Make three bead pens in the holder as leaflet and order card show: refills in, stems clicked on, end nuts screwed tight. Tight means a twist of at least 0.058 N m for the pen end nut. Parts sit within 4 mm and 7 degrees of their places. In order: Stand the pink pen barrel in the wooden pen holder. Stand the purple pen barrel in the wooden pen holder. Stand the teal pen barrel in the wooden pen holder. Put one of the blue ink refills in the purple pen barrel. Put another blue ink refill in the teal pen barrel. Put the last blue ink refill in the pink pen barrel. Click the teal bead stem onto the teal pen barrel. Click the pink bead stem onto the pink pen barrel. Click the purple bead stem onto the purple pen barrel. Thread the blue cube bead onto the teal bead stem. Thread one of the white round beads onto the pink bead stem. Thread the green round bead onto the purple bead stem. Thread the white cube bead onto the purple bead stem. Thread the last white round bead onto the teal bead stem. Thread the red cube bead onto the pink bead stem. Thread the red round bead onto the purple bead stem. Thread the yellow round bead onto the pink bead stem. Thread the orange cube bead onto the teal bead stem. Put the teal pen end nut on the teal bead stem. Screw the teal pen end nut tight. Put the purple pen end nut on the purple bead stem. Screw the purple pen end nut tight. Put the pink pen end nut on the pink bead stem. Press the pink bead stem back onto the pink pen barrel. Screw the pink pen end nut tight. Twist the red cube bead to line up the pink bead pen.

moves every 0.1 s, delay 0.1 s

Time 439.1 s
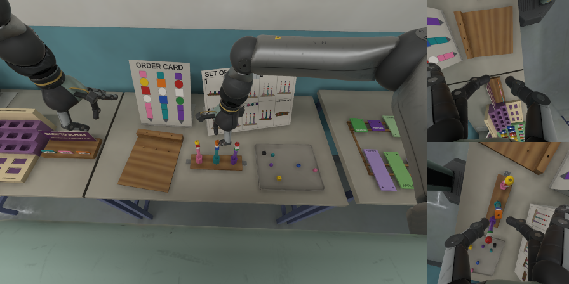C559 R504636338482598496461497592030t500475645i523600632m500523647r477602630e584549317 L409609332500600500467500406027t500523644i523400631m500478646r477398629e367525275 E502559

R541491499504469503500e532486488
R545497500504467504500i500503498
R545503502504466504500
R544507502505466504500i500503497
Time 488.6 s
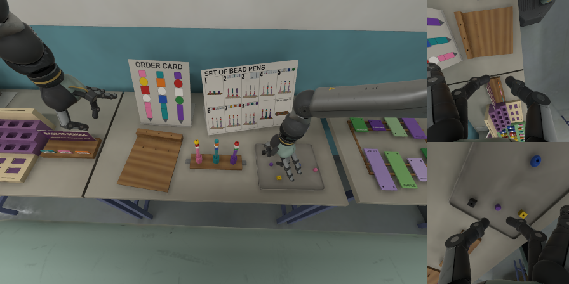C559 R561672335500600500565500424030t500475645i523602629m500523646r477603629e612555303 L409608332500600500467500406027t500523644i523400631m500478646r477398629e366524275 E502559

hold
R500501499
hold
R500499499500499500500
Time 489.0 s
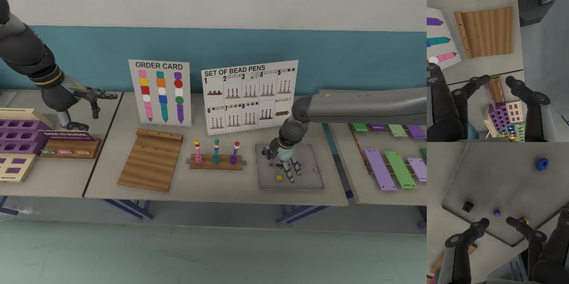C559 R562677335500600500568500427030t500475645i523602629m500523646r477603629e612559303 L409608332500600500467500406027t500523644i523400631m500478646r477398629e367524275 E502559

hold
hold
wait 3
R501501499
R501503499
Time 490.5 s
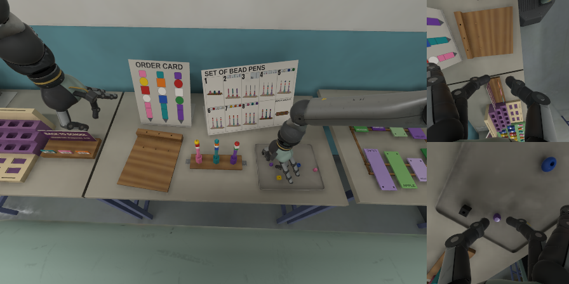C559 R562681335500600500568500427030t500475645i523602629m500523646r477603629e611562303 L409608332500600500467500406027t500523644i523400631m500478646r477398629e367524275 E502559

R500505500
R500505500
R500504499
R501504498
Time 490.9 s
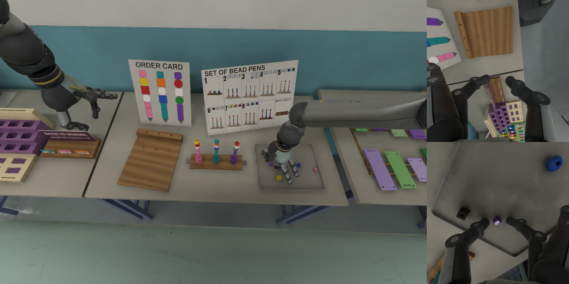C559 R562684335500600500569500427030t500475645i523602629m500523646r477603629e610563303 L409608332500600500467500406027t500523644i523400631m500478646r477398629e367524275 E502559

R501499499
R501499498
hold
hold
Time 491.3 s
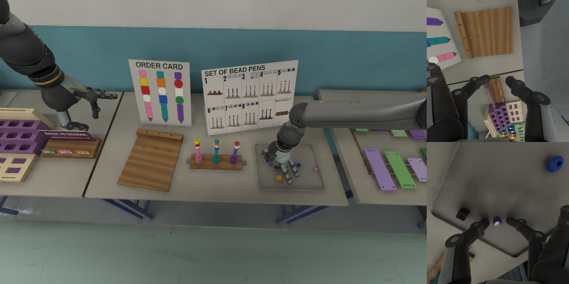C559 R562684336500600500568500427029t500475645i523602629m500523646r477603629e610563303 L409608332500600500467500406027t500523644i523400631m500478646r477398629e367524275 E502559

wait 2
Rt500502500m500499500
Rt500505500m500495500
Rt500508500m500492500
Rt500510500m500490500
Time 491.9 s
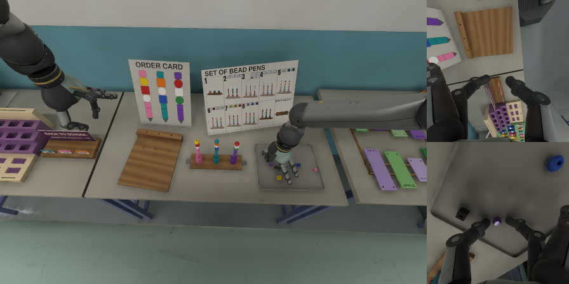C559 R562684335500600500568500427024t500478645i523602629m500520646r477603629e610563303 L409608332500600500467500406027t500523644i523400631m500478646r477398629e367524275 E502559

Rt500503499i500499501m500496499r500499501
Rt500504499i500495504m500495498r500497503
Rt500504499i500494505m500495498r500496504
Ri500494505r500496504
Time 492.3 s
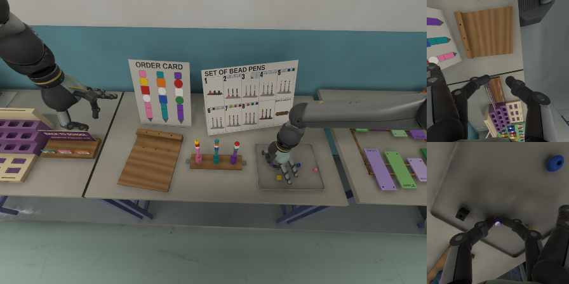C559 R562684335500600500568500427013t500483645i523600631m500514646r477601631e610563303 L409608332500600500467500406027t500523644i523400631m500478646r477398629e367524275 E502559

R500497499i500495504
R500488499i500495504r500498502
R499477499500498500500i500496503
R493468498500488500500i500497502
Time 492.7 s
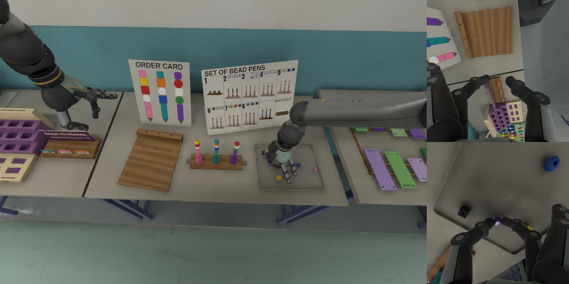C559 R562682335500600500569500427012t500484645i523594636m500514646r477597634e611562303 L409608332500600500467500406027t500523644i523400631m500478646r477398629e367524275 E502559

R487465497499477500500
R482466497498471500500
R479471496497470501500
R479473497497469501500
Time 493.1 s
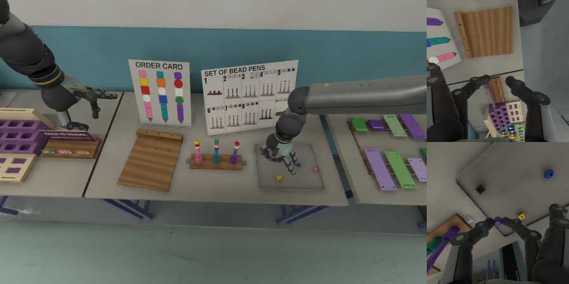C559 R557668334500600499587499450012t500484645i523591638m500514646r477595636e610553305 L409608332500600500467500406027t500523644i523400631m500478646r477398629e366524275 E502559

R479474497498469501500
R480475497498470501500e484480510
R479475498498469501500e483478510
R478474499499468501500e482479509
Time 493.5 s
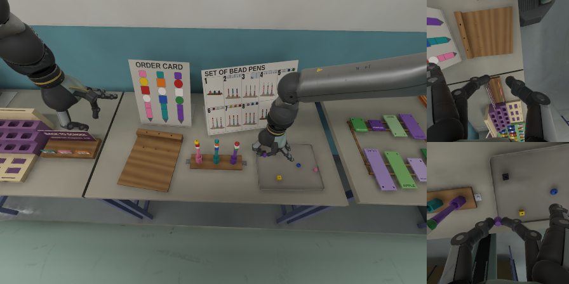C559 R547656333501600496600499501012t500484645i523591638m500514646r477595636e604545309 L409608332500600500467500406027t500523644i523400631m500478646r477398629e367524275 E502559

R478474500500469502500e482480507
R475473502501470502500
R474473502501470501500
R472473503501470501500
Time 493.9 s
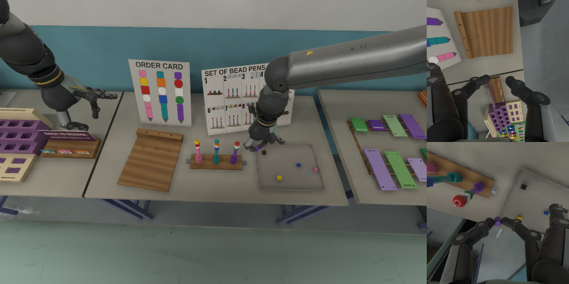C559 R537644333502600497589500546012t500484645i523591638m500514646r477595636e597535312 L409608332500600500467500406027t500523644i523400631m500478646r477398629e367524275 E502559

R473476503501473501500
R477482503502477500500
R482489503502481500500
R489499501500486501500
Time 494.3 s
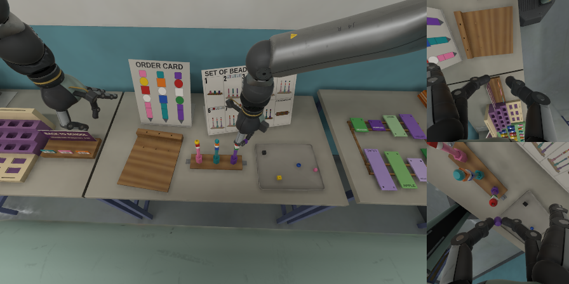C559 R526636335503600500564498577012t500484645i523591638m500514646r477595636e587528314 L409608332500600500467500406027t500523644i523400631m500478646r477398629e367524275 E502559

R496505500500492501500
R501505499500496500500
hold
hold
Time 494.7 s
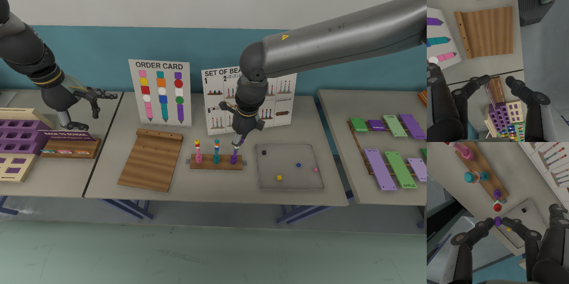C559 R523637335503600500555498584012t500484645i523591638m500514646r477595636e584528315 L409608332500600500467500406027t500523644i523400631m500478646r477398629e367524275 E502559

hold
R500499499
hold
hold
hold
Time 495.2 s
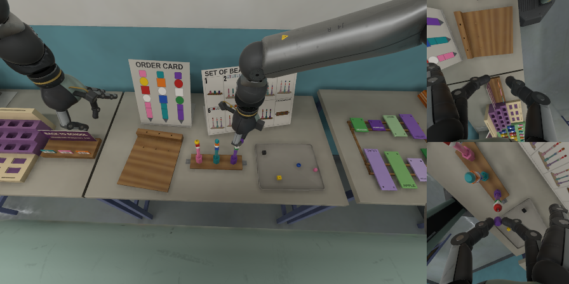C559 R523637335503600500555498584012t500484645i523591638m500514646r477595636e583528315 L409608332500600500467500406027t500523644i523400631m500478646r477398629e367524275 E502559

R500500499
R499501501500500501500
R497502502
R497502502
R497502502500500501500
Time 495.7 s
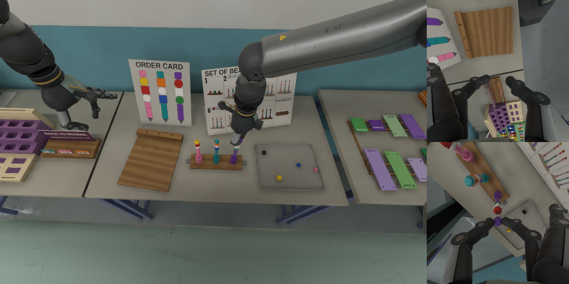C559 R522638336502600500555499584012t500484645i523591638m500514646r477595636e583528315 L409608332500600500467500406027t500523644i523400631m500478646r477398629e367524275 E502559

R497501502
R498501502501500501500
R499502500
R502504499
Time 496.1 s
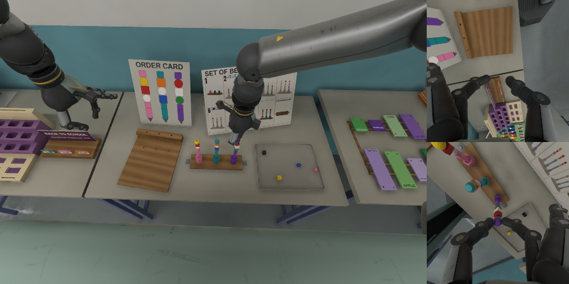C559 R521639337501600501555499584012t500484645i523591638m500514646r477595636e582529316 L409608332500600500467500406027t500523644i523400631m500478646r477398629e367524275 E502559

R502504499
R501503499
R501502498
R501498499
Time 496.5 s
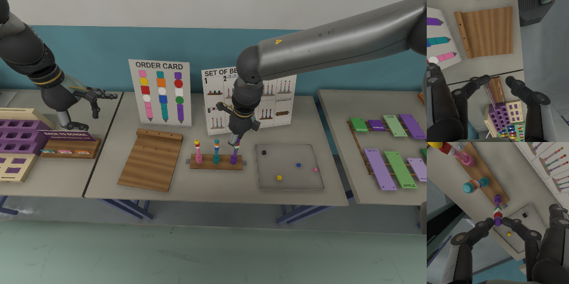C559 R521640337501600501555499584012t500484645i523591638m500514646r477595636e582530316 L409608332500600500467500406027t500523644i523400631m500478646r477398629e367524275 E502559

R501497499
hold
hold
hold
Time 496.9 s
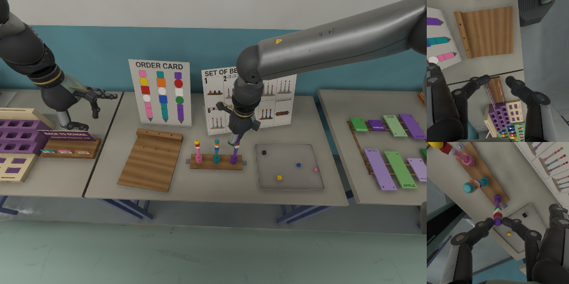C559 R521640337501600501555499584012t500484645i523591638m500514646r477595636e582530316 L409608332500600500467500406027t500523644i523400631m500478646r477398629e367524275 E502559

hold
R501497499
R501495498
R501495498
hold
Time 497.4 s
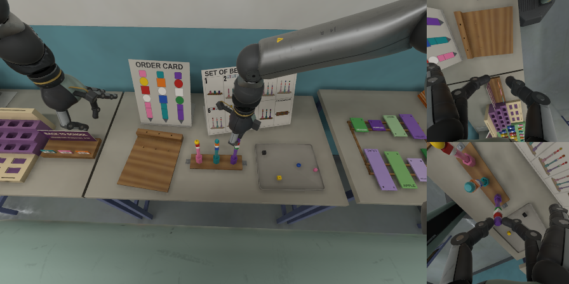C559 R521639337501600501555499584012t500484645i523591638m500514646r477595636e582530316 L409608332500600500467500406027t500523644i523400631m500478646r477398629e367524275 E502559

hold
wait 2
R501501499
R501502499
R501502499
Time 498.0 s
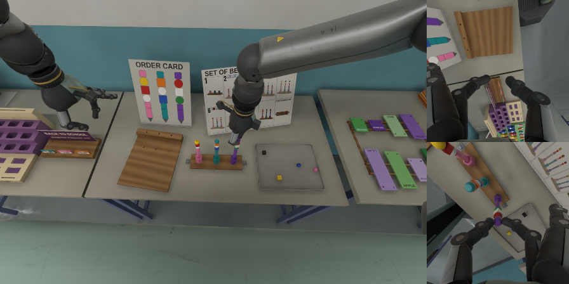C559 R521639337501600501555499584012t500484645i523591638m500514646r477595636e582530316 L409608332500600500467500406027t500523644i523400631m500478646r477398629e367524275 E502559

R501502499m500496500r500501499
hold
hold
hold
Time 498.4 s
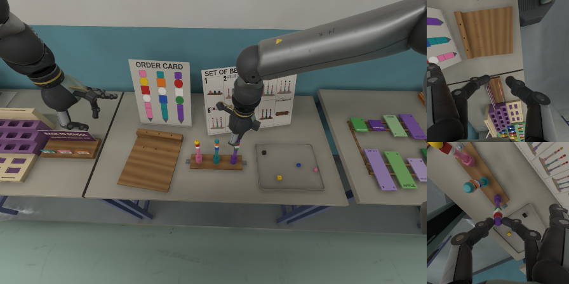C559 R521640337501600501555499584012t500484645i523591638m500514647r477594637e582530316 L409608332500600500467500406027t500523644i523400631m500478646r477398629e367524275 E502559

R501499498499504501500
R501499499499509501500
R502500499500517500500
R501500499500526499500
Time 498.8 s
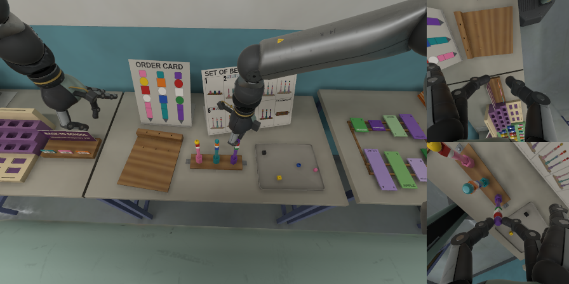C559 R521640337500600500560500580012t500484645i523591638m500514647r477593637e583531316 L409608332500600500467500406027t500523644i523400631m500478646r477398629e367524275 E502559

R501499499500537499500
R501499499500547499500
R501500499500551499500t500504499m500495498
R502500500500551499500
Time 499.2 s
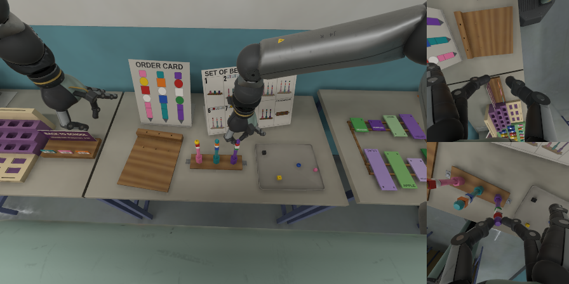C559 R521640337500600500593500537012t500484645i523591638m500514647r477593637e584535316 L409608332500600500467500406027t500523644i523400631m500478646r477398629e367524275 E502559

R502500499500551499500
R501500499501552499500e500507501
R501500499501552499500e499496500
R500500499500552499500
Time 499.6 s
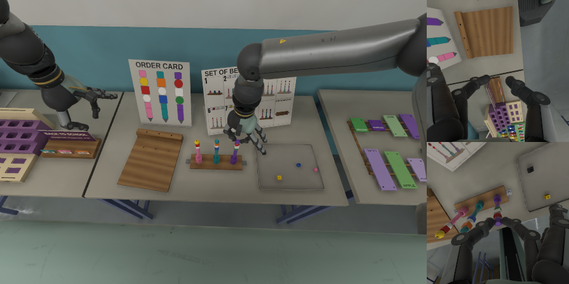C559 R521640338500600500592500461011t500485645i523591638m500514647r477593637e586540316 L409609332500600500467500406027t500523644i523400631m500478646r477398629e367524275 E502559

R500500499500551499500e498501501
R501500499500552500500e500497500
R502500499500552500500
R502499498500552499500e500500500
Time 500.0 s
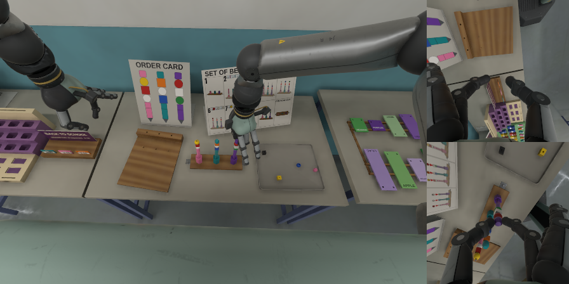C559 R521641338500600500538500407011t500485645i523591638m500514647r477593637e586539316 L409608332500600500467500406027t500523644i523400631m500478646r477398629e367524275 E502559

R501499499500552499500
R501500499500551499500e498504501
R501500498500552499500e496498501
R501500498500552499500
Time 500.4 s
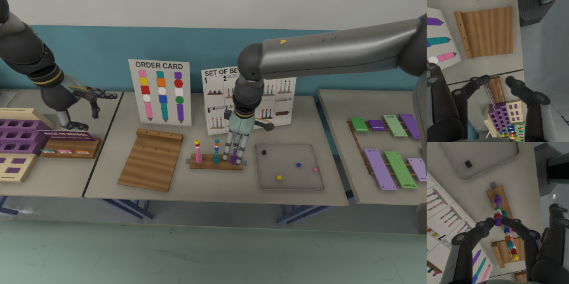C559 R521641338500600500461500408011t500485645i523591638m500514647r477593637e586540316 L409608332500600500467500406027t500523644i523400631m500478646r477398629e367524275 E502559

R501500498500552499500e500499500
R501500498500552499500e499496500
R501499499500551499500
R500499499500552499500e499501501
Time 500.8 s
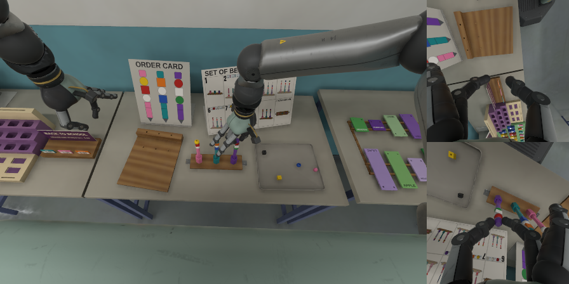C559 R521640337500600500407500463011t500485645i523591638m500514647r477593637e586538316 L409608332500600500467500406027t500523644i523400631m500478646r477398629e367524275 E502559

R501500499500552499500e497500501
R501500499500552499500e498502501
R500500498501551500500e499499500
R500500498501551500500
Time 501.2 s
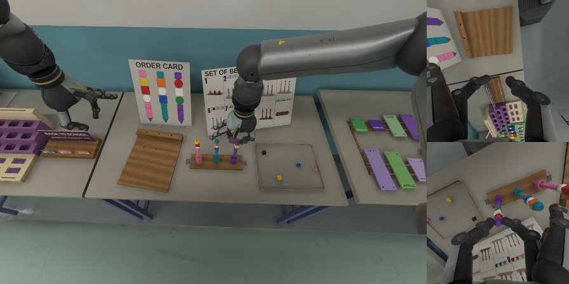C559 R521641337500600500408501540011t500485645i523591638m500514647r477593637e586540317 L409609332500600500467500406027t500523644i523400631m500478646r477398629e367524275 E502559

R501499498500551499500e502507500
R501499499500551499500
R501500499500544499500
R501500499500535500500
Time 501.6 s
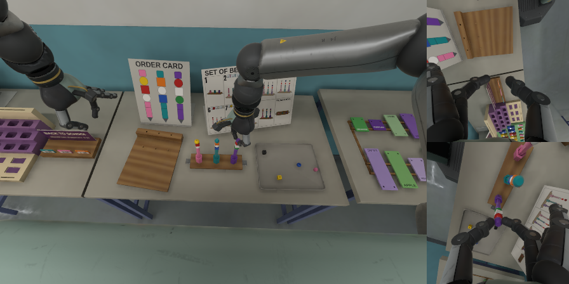C559 R520640337500600500462500592011t500485645i523591638m500514647r477593637e586541317 L409608332500600500467500406027t500523644i523400631m500478646r477398629e367524275 E502559

R501500499500519500500
R501500499
R501499499500501500500
hold
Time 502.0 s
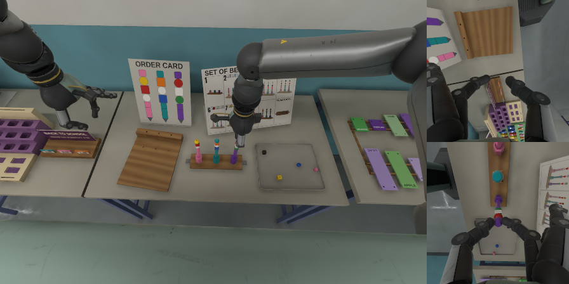C559 R520640337500600500494500600011t500485645i523591638m500514647r477593637e587543317 L409608332500600500467500406027t500523644i523400631m500478646r477398629e367524274 E502559

hold
R501500499500498500500t500502499r500502498
R501500499500497500500t500501500m500499500r500501499
R501499499500494500500t500499500m500501500r500501500
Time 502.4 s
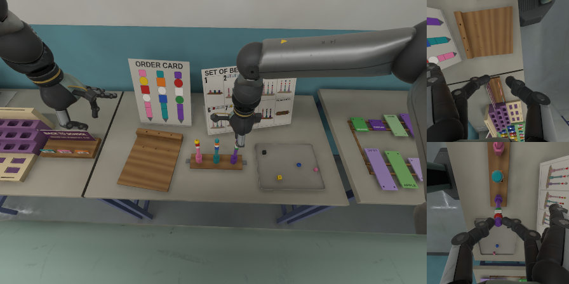C559 R520640337500600500493500600011t500485645i523591638m500514647r477593637e587543317 L409608332500600500467500406027t500523644i523400631m500478646r477398629e367524275 E502559

R501499499500490500500e498495501
R501500499500483501500t500499500m500501500
R500500499500475501500t500499500m500501500r500501500
R501500498500462501500t500497500m500503500r500499501
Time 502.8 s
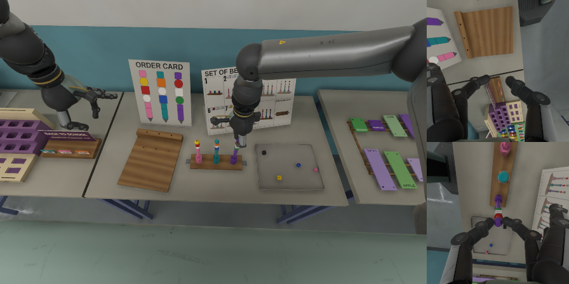C559 R520641338500600500477500597014t500484645i523591638m500515647r477592637e586543317 L409608332500600500467500406027t500523644i523400631m500478646r477398629e367524275 E502559

R501498499501451501500t500495500i500504497m500505500r500503498e496487500
R501499499501447501500i500507495r500506495
R500499499500447501500i500508494r500505496
R500499499500446501500t500498500i500507495r500504496e494488500
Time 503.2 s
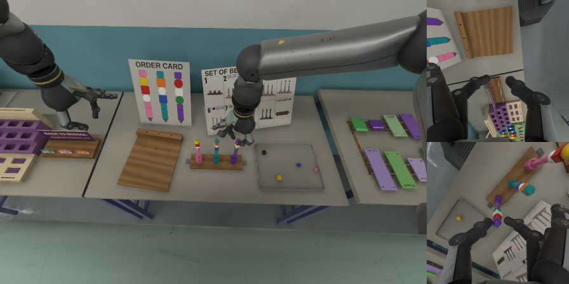C559 R520641337500600500421500562021t500480645i523595636m500519647r477595636e585538317 L409608332500600500467500406027t500523644i523400631m500478646r477398629e367524275 E502559

R501499499500445501500i500505496r500504497
R501499500500445501500
R501499500500446501500i500501499e492487500
R501499499500447501500r500504497
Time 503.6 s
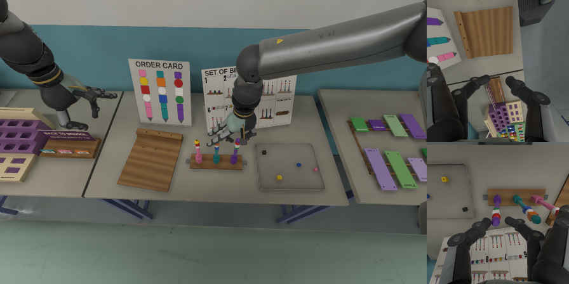C559 R520640338500600500401500484024t500478645i523602630m500520647r477597634e583533316 L409608332500600500467500406027t500523644i523400631m500478646r477398629e367524274 E502559

R501499499500446501500r500504496
R501499498500446501500e493487499
R501499499501446501500r500503497
R501499499501445501500
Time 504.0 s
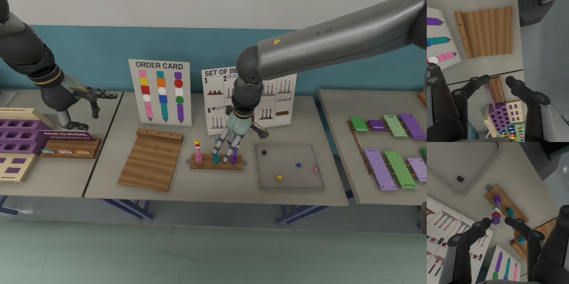C559 R520641337500600500444500417024t500478645i523602630m500521647r477601631e580527316 L409608332500600500467500406027t500523644i523400631m500478646r477398629e367524275 E502559

R501499499500445501500
R501499499500447501500e496497500
R502499499500445501500e499503501
R502500499500446501500e499503501
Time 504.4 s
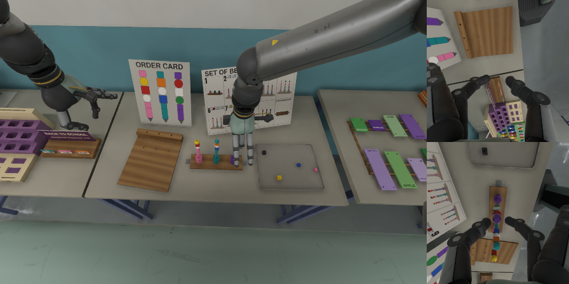C559 R521641337500600500523500403024t500478645i523602629m500521647r477603629e577523316 L409608332500600500467500406027t500523644i523400631m500478646r477398629e367524275 E502559

R502500499501445501500e501501500
R501499499501445501500e500500500
R501499499500447501500e499502501
R501499499500447501500e497502501
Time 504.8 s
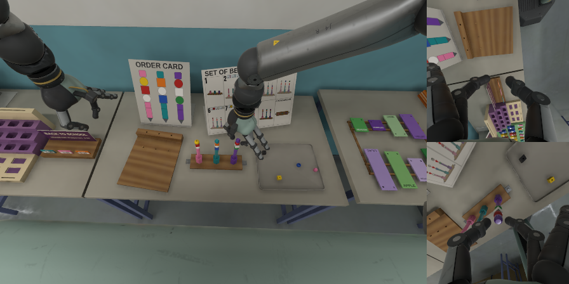C559 R521641337500600500587500451024t500478645i523602629m500521647r477603629e578523315 L409608332500600500467500406027t500523644i523400631m500478646r477398629e367524275 E502559

R501499499500445501500e498503501
R501499500501446501500e499500500
R501500500501446501500e499502501
R501499499500446501500e498502501
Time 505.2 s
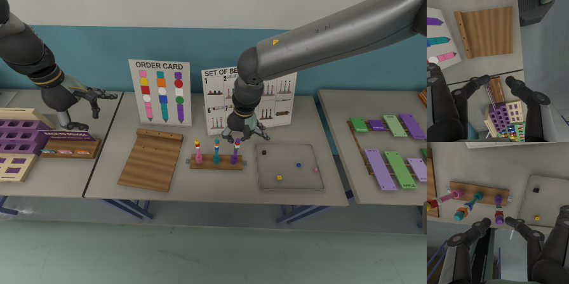C559 R521641338500600500598500520024t500478645i523602629m500521647r477603629e578523315 L409608332500600500467500406027t500523644i523400631m500478646r477398629e367524275 E502559

R501499499500448501500
R501499499501455501500
R500499499501466500500
R500499499500481500500
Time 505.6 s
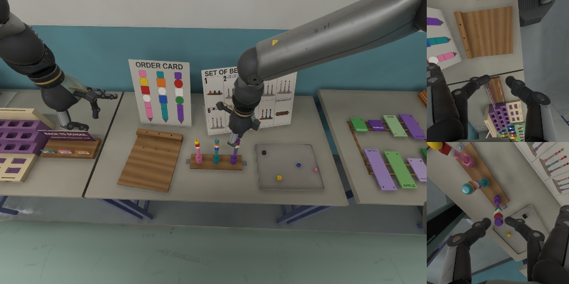C559 R521641338500600500548500587024t500478645i523602629m500521647r477603629e576522315 L409608332500600500467500406027t500523644i523400631m500478646r477398629e367524275 E502559

hold
R502499499500499500500
hold
hold
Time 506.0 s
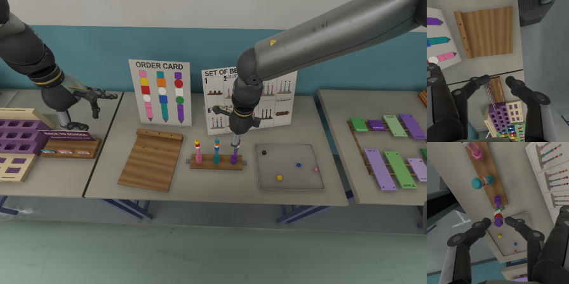C559 R521641338500600500532500595024t500478645i523602629m500521647r477603629e575520315 L409608332500600500467500406027t500523644i523400631m500478646r477398629e367524275 E502559

R503500499t500502500m500497500
R504500500t500506500m500494500
Rm500494500
R502499499500501500500t500505500m500494500
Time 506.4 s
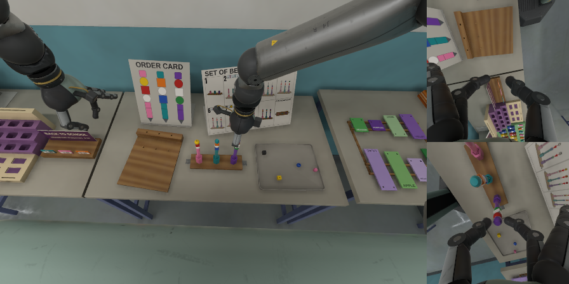C559 R521641338500600500532500595020t500480645i523602629m500518647r477603629e575520315 L409608332500600500467500406027t500523644i523400631m500478646r477398629e367524275 E502559

R501499499500504500500t500501499m500498499
R501499499500509500500t500504499i500498502m500494498r500497503
R501499499500517500500i500495504r500495504
R501499498500526500500t500504499i500495504r500494505
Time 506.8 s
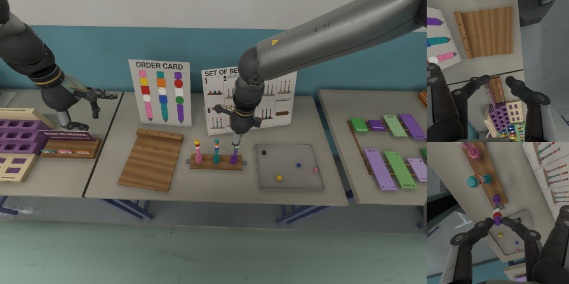C559 R522641338500600500539500592013t500483645i523602630m500514647r477602629e576521315 L409608332500600500467500406027t500523644i523400631m500478646r477398629e367524275 E502559

R501499498500538500500i500496503r500494505
R502500498500548500500i500495504r500494504
R501500498500552499500i500494504r500495504
R501500498500554499500e504512502
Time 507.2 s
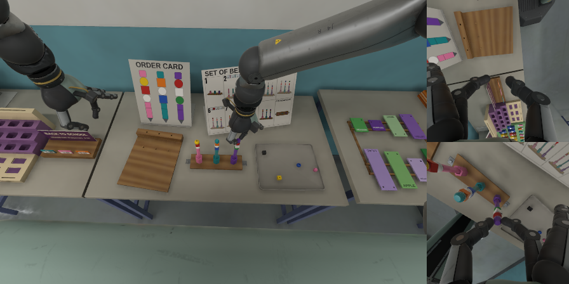C559 R522641338500600500581500559012t500484645i523596634m500514647r477595635e580525316 L409608332500600500467500406027t500523644i523400631m500478646r477398629e367524275 E502559

R500500498500553499500
R500500498500553499500
R500500498500554499500
R501500498500553499500
